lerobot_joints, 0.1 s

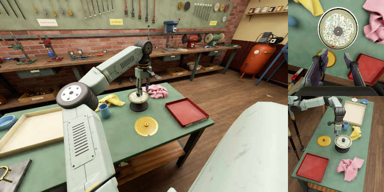R joints 2 108 75 77 74 108 96, 630 -381 183, -1 1 -100, 0 -100 -1, 48. Torso joints 591. Base. Camera 224 -55 516, 63 -51 -59, -63 -78 0
{"j1.pos": 2.3, "j2.pos": 108.4, "j3.pos": 75.4, "j4.pos": 77.0, "j5.pos": 74.1, "j6.pos": 108.1, "j7.pos": 95.9, "grip.pos": 40, "t1.pos": 590.7, "forward.pos": 0.0, "left.pos": 0.0, "turn_left.pos": 0.0}

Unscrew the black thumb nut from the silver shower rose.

{"j1.pos": 4.6, "j2.pos": 107.8, "j3.pos": 77.8, "j4.pos": 68.2, "j5.pos": 77.6, "j6.pos": 107.6, "j7.pos": 103.5, "grip.pos": 40, "t1.pos": 590.7, "forward.pos": 0.0, "left.pos": 0.0, "turn_left.pos": 0.0}
